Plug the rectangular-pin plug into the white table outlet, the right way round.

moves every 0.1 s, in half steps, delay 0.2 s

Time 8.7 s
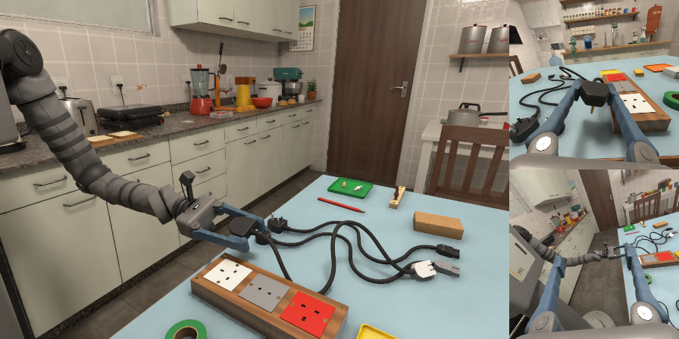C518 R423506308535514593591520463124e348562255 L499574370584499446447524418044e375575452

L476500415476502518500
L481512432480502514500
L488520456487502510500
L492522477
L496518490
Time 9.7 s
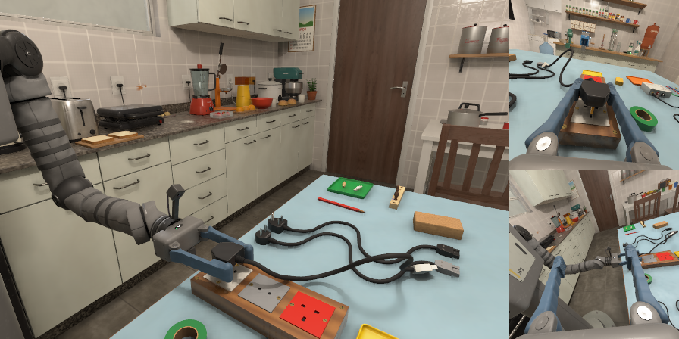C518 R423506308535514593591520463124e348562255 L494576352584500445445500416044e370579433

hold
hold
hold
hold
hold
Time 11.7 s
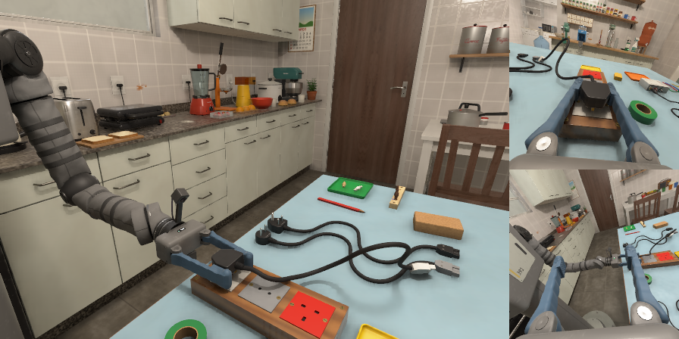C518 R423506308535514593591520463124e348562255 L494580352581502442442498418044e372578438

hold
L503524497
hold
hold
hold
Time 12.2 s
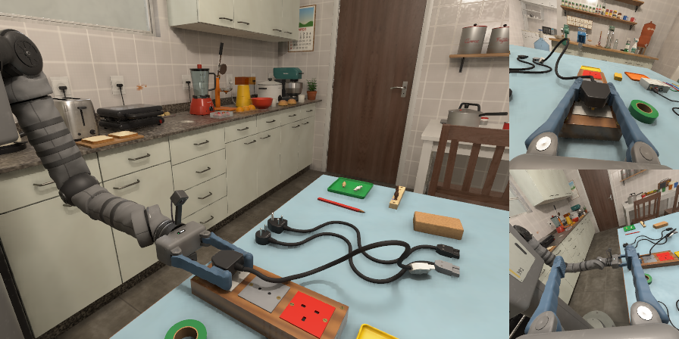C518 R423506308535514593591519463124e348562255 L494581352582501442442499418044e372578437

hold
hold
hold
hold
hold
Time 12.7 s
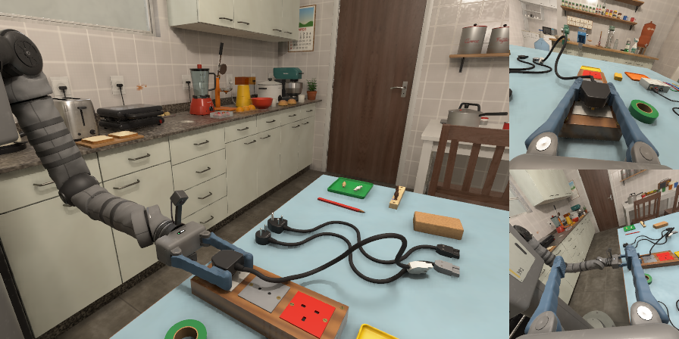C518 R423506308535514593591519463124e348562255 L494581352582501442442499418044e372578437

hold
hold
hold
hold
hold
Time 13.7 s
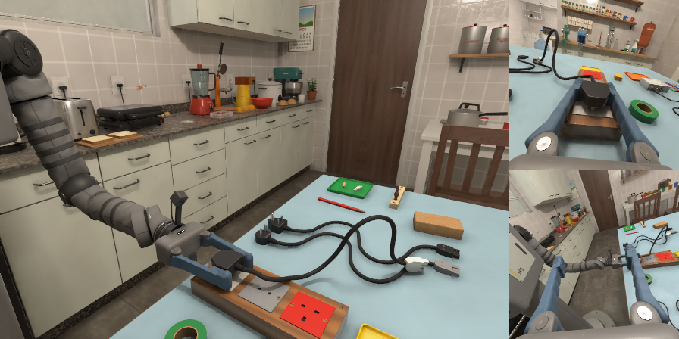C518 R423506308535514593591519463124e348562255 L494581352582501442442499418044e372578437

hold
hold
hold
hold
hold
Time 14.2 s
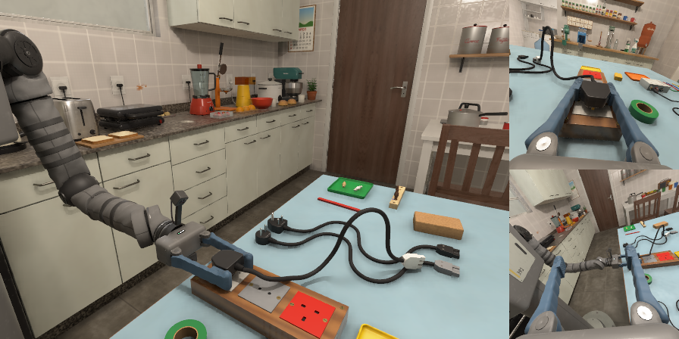C518 R423506308535514593591519463124e348562255 L494581352582501442442499418044e372578437

hold
hold
hold
hold
hold
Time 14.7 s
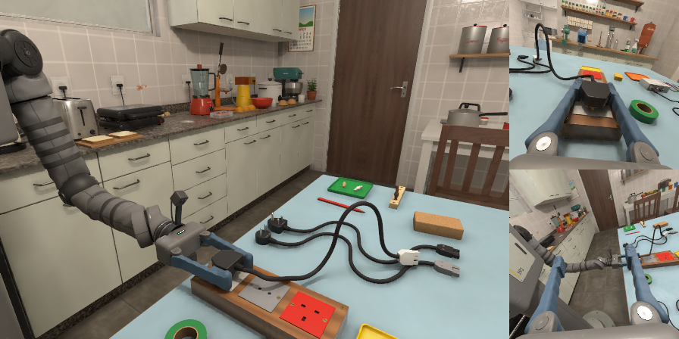C518 R423506308535514593591519463124e348562255 L494581352582501442442499418044e372578437

hold
hold
hold
hold
hold
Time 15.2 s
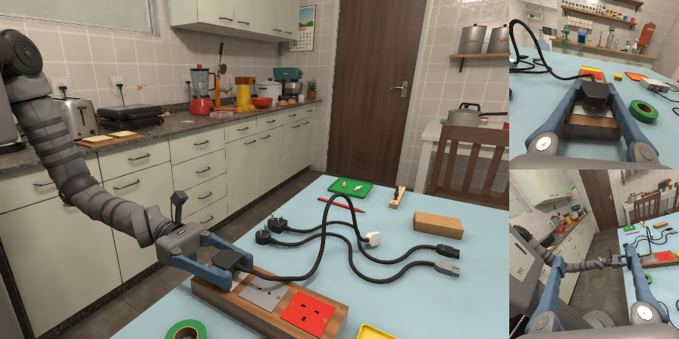C518 R423506308535514593591519463124e348562255 L494581352582501442442499418044e372578437

hold
hold
hold
hold
hold
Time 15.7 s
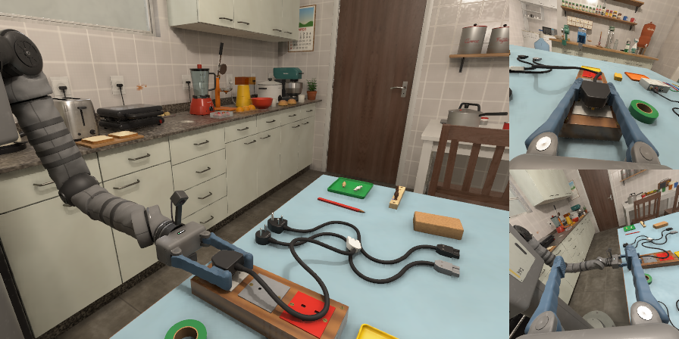C518 R423506308535514593591519463124e348562255 L494581352582501442442499418044e372578437

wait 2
L503512497499502504520
L503504497
L503502497
L503500497500502506500
L504486501505500511500
L500466503512500519500
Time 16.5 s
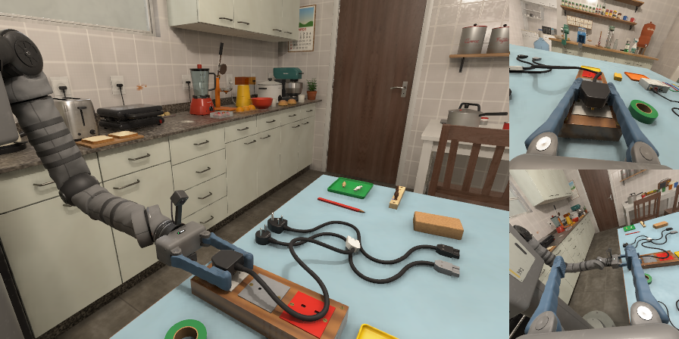C518 R423506308535514593591520463124e348562255 L493581351581501442442498419054e372578437

L496454501519500529500
L493454504525498534500
L493460504528498537500
L491468506529498539460
L493480507531500540460
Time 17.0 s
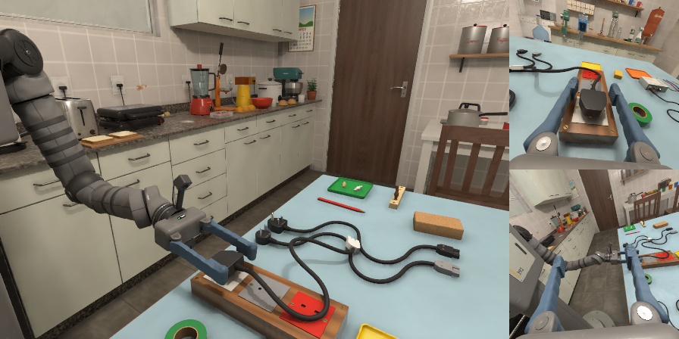C518 R423506308535514593591520463124e348562255 L494576352580516443442498418064e376577440

L491490506529500541460
L491498506532500541500
L491502506532498541465
L490504507532498541500
L490504507531498540500
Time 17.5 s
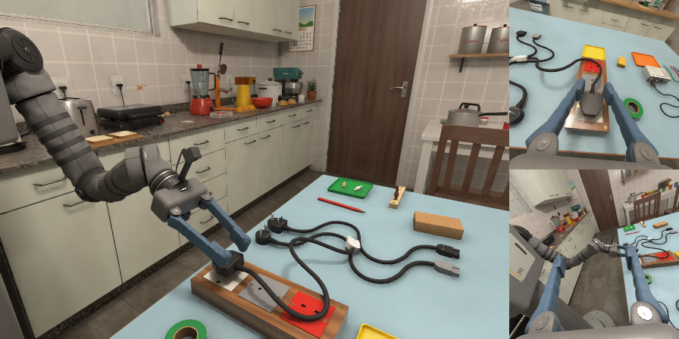C518 R423506308535514593591520463124e348562255 L492572353573546449444498417026e386574435

L490504507528498537500
L491502506526500533500
hold
L497500503511500514500
hold
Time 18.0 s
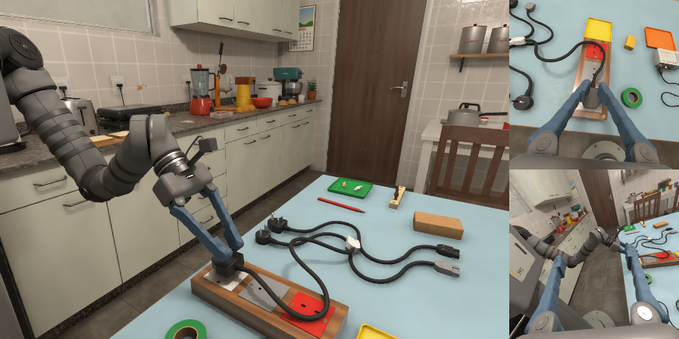C518 R423506308535514593591520463124e348562255 L490573354558571461445499417016e396569424

hold
hold
hold
L501508501
L501516501
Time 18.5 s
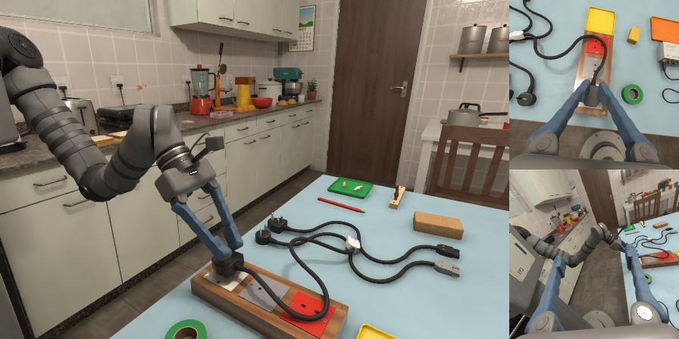C518 R423506308535514593591520463124e348562255 L490573354553577465445500417016e399567420

L503522503
L503524500
L503526500
L503532500
L501540501
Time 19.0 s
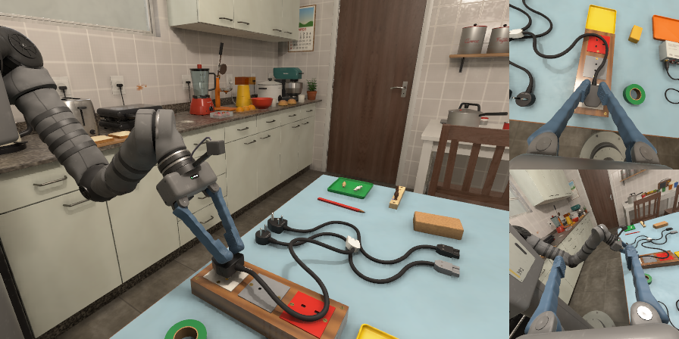C518 R423506308535514593591520463124e348562255 L490575355554576464445500417016e398567421

L501544501
L500546503
L500550503
L500552503
L503548503
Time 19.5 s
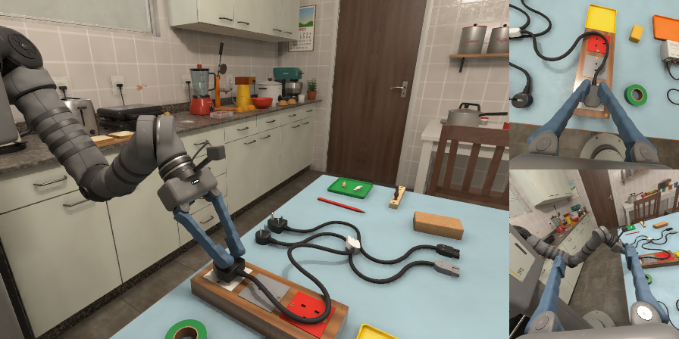C518 R423506308535514593591519463124e348562255 L491577354554576464445500417016e398568423

hold
L503546503
L501536501
L503502500500500500500
hold
hold
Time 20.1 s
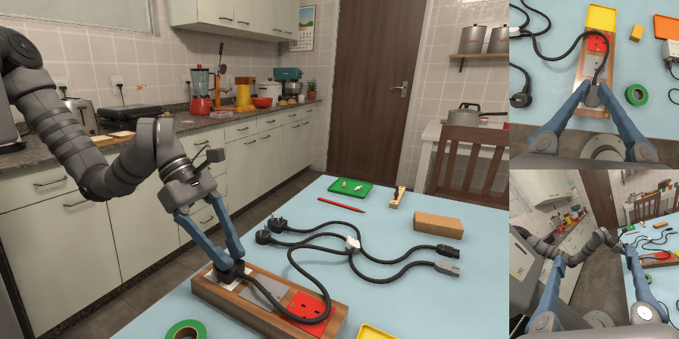C518 R423506308535514593591519463124e348562255 L491577354555575464445500417016e397568423

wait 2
L503498500500500500540
L501494499500500500540
L501494499500500500540
L500496500500500500540
L499508501501500501526
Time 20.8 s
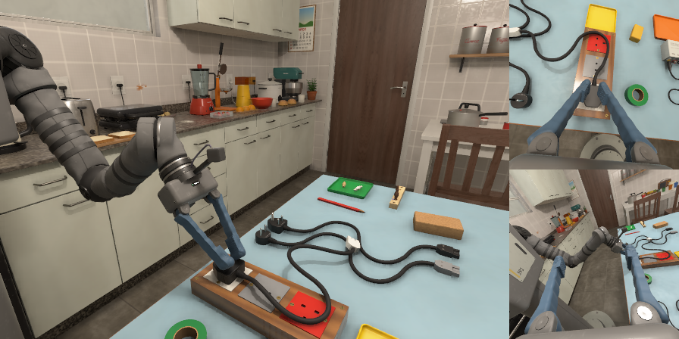C518 R423506308535514593591520463124e348562255 L491577354555575463445500417016e397568423

L496520501
L494528503503500503500
L494528503
L497520503
hold
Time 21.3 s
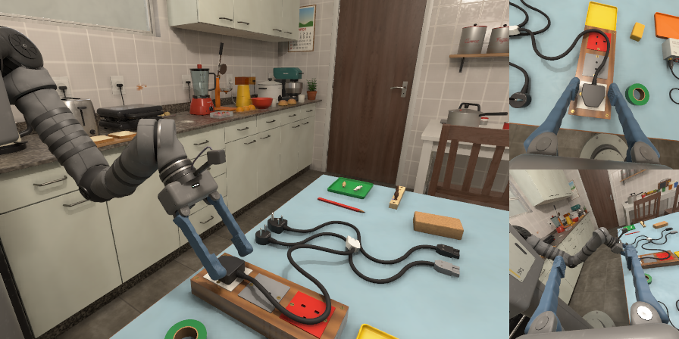C518 R423506308535514593591520463124e348562255 L491579354554576464445500417060e397568423

L499506501
L500502500500500500470
hold
L500500500
hold
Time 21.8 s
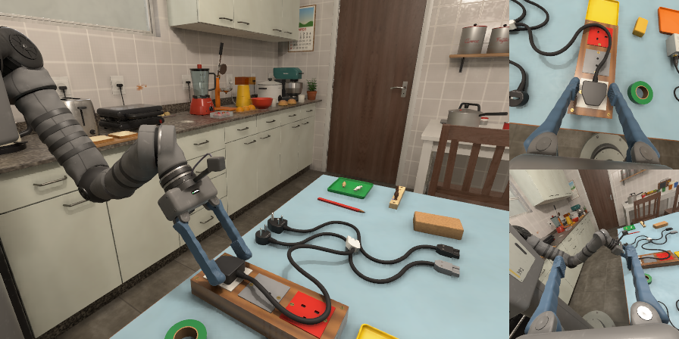C518 R423506308535514593591520463124e348562255 L490582355554576464445500417060e396569424

hold
hold
hold
L500496500
L500494500
hold
hold
hold
L500494500500500500521
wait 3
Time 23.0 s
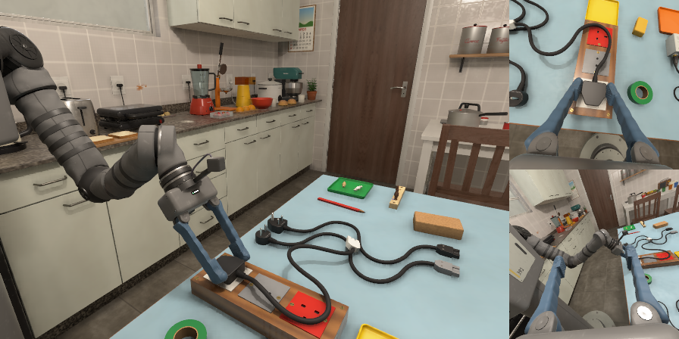C518 R423506308535514593591520463124e348562255 L490582354554576464445500417048e396569424

hold
hold
L494494506
L486478511
L473452518
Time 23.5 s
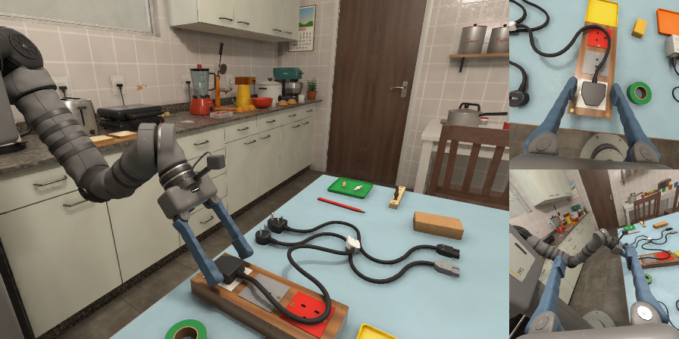C518 R423506308535514593591520463124e348562255 L490581354554576464445500417069e396568423

L461426526
L450408532
L446396536
L447402535
L456414529
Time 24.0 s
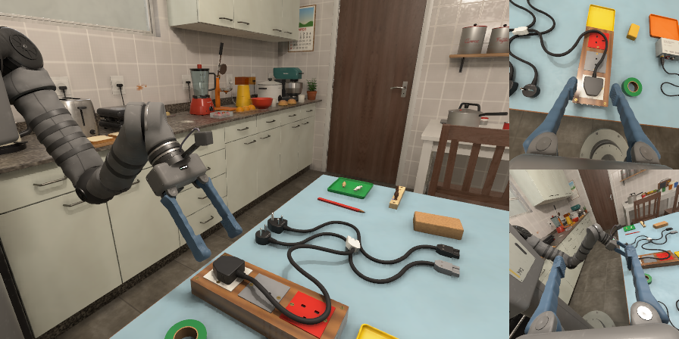C518 R423506308535514593591520463124e348562255 L484569359554576464445500417069e395569422

L469440522
L483464514
hold
L497494503
hold
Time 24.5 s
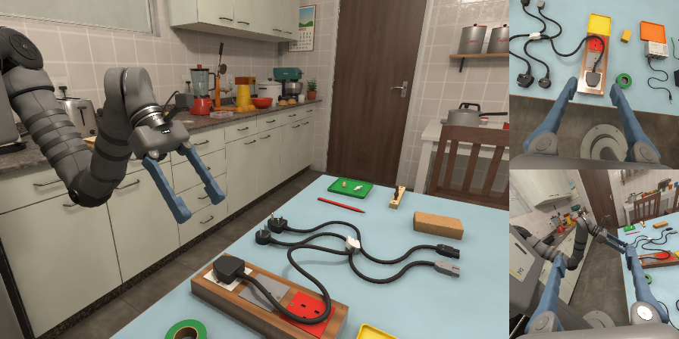C518 R423506308535514593591520463124e348562255 L477556363554576464445500417069e395568416

hold
hold
hold
hold
hold
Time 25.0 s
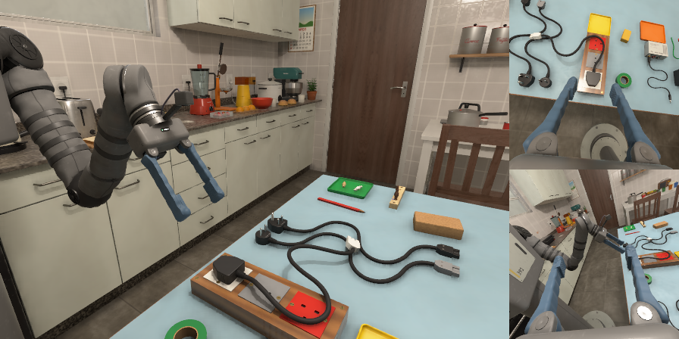C518 R423506308535514593591520463124e348562255 L477555364554576464445500417069e395568416

hold
hold
hold
hold
hold
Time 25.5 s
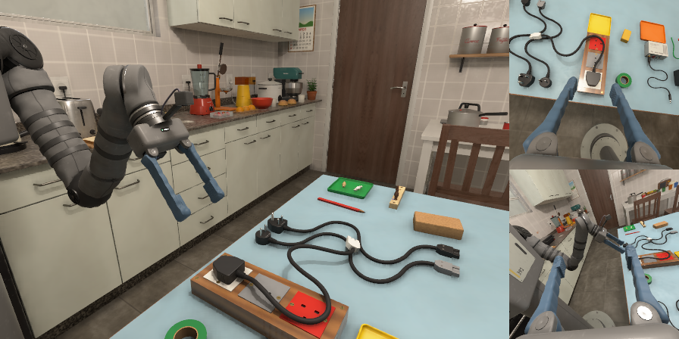C518 R423506308535514593591520463124e348562255 L477555364554576464445500417069e395568416

done
